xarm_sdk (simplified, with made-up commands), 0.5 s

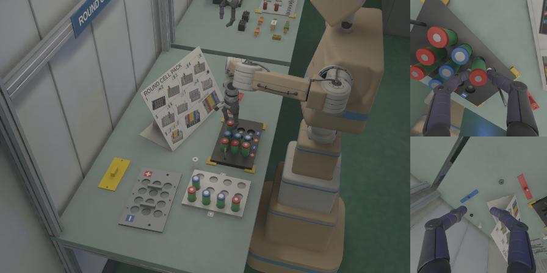R 533 -358 333, 24 0 -97, -68 72 -17, 44, tips 0 -30 146, 0 30 147. L 397 76 88, 0 0 -100, 71 -70 0, 26, tips 0 22 146, 0 -22 146. Base. Camera 147 1421 1369, 18 -68 -71, -96 -26 0
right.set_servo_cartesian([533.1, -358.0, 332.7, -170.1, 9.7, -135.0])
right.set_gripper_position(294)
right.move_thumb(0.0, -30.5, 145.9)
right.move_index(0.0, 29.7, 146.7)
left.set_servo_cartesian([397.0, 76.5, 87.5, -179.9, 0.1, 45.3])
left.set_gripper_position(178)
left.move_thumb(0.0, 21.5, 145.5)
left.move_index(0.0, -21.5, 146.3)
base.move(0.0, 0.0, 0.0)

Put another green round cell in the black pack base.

right.set_servo_cartesian([533.2, -357.7, 332.6, -170.1, 9.7, -135.0])
right.move_thumb(0.0, -30.7, 145.9)
left.set_servo_cartesian([396.7, 79.2, 86.3, -180.0, 0.2, 45.3])
left.set_gripper_position(77)
left.move_thumb(0.0, 6.3, 140.0)
left.move_index(0.0, 0.7, 138.2)
